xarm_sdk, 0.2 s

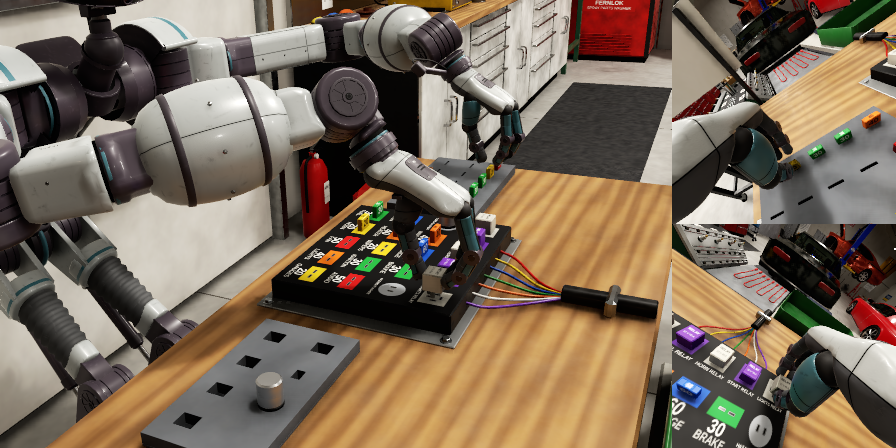R 908 -113 79, 3 0 -100, 99 13 3, 22, tips 21 36 153, 33 79 154, 9 79 155. L 772 421 66, 5 1 -100, -99 -10 -5, 15, tips 21 -40 153, 34 -75 154, 9 -76 155. Base. Camera 1289 -915 525, -51 76 -39, 84 54 -4
right.set_servo_cartesian([908.5, -112.7, 79.4, 178.4, 0.2, 97.3])
right.set_gripper_position(160)
right.move_thumb(21.5, 36.0, 152.7)
right.move_index(33.5, 78.9, 154.4)
right.move_middle(9.1, 78.9, 154.6)
left.set_servo_cartesian([771.7, 420.7, 66.4, -177.0, 0.1, -84.2])
left.set_gripper_position(107)
left.move_thumb(21.0, -40.4, 153.1)
left.move_index(33.7, -75.2, 154.5)
left.move_middle(9.2, -76.4, 154.9)
base.move(0.0, 0.0, 0.0)

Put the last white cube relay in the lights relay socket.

right.set_servo_cartesian([908.6, -112.2, 72.5, 178.4, 0.2, 97.5])
right.set_gripper_position(53)
right.move_thumb(22.8, 57.4, 146.2)
right.move_index(32.2, 68.8, 151.5)
right.move_middle(8.3, 68.0, 150.2)
left.set_servo_cartesian([771.8, 420.6, 66.3, -177.0, 0.1, -84.2])
left.set_gripper_position(106)
left.move_thumb(21.4, -40.8, 152.5)
left.move_index(33.7, -75.1, 154.5)
left.move_middle(9.1, -76.3, 154.9)
base.move(0.0, 0.1, 0.0)
